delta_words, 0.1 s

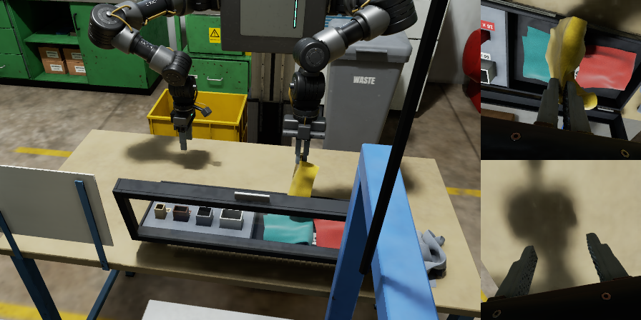R -190 790 1176, -1 100 -5, -16 -5 -99, 61. L 168 667 904, -2 98 -18, 99 -1 -16, 7. Base. Camera 884, 0 60 80, 100 0 0

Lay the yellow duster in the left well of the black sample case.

R right 0 L right 15 down 1 near 29 tipnear 3 tipright 5 close 3 B500500500
